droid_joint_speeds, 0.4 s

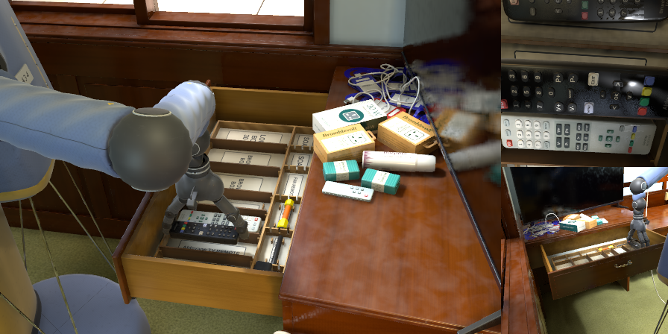R joints 105 46 -122 135 -67 -8 13, 523 -224 758, 1 1 -100, -95 31 0, 152, tips 0 -94 175, 15 95 175, -15 93 177. Torso joints 594. Base. Camera 589 -1397 1823, 4 79 -61, 99 -9 -7

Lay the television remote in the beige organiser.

[-0.11, -0.01, -0.06, -0.11, 0.08, -0.08, -0.12, 0.01, 0.000, 0.000, 0.000, 0.000, 0.000, 0.000, 0.000, 0.000, 0.000, 0.004, 0.000, 0.000, 0.000]
